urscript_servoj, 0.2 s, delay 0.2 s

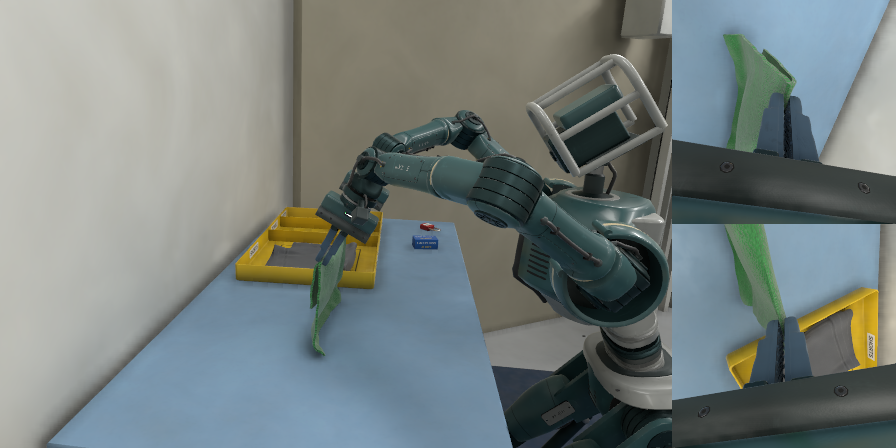R joints 133 25 -120 92 -75 66 -29, 550 -109 213, 45 1 -89, 89 -1 45, 4. L joints 130 33 -116 94 99 -70 -33, 556 155 214, 46 0 -89, 89 -1 46, 4. Torso joints 266. Base. Camera 383 1144 555, 15 -95 -26, -99 -16 2
servoj([2.3212, 0.4320, -2.0989, 1.6086, -1.3033, 1.1605, -0.5123]) # right
rq_move(246) # right
servoj([2.2670, 0.5722, -2.0284, 1.6400, 1.7334, -1.2272, -0.5834]) # left
rq_move(247) # left
set_torso([0.266])
set_base([0.000, 0.000, 0.0000])

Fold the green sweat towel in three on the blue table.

servoj([2.3335, 0.4745, -2.1135, 1.7649, -1.3133, 1.1491, -0.4154]) # right
rq_move(247) # right
servoj([2.2857, 0.6228, -2.0620, 1.7933, 1.7397, -1.2180, -0.4990]) # left
rq_move(255) # left
